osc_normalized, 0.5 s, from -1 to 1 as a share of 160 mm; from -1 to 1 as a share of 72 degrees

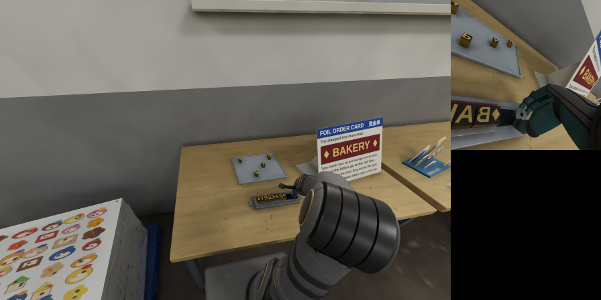R 368 -239 38, 0 1 -100, 76 -65 0, 18, tips 13 25 104, 19 56 105, 5 54 106. Base. Camera 24 143 625, 76 -14 -63, -18 -98 0

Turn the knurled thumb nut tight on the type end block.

[0.000, 0.000, -0.001, 0.003, 0.002, -0.194, 0.93, -0.009, -0.019, 0.009, 0.000, 0.000, 0.000, 0.000, 0.000, 0.000, 0.000, 0.000, 0.000]
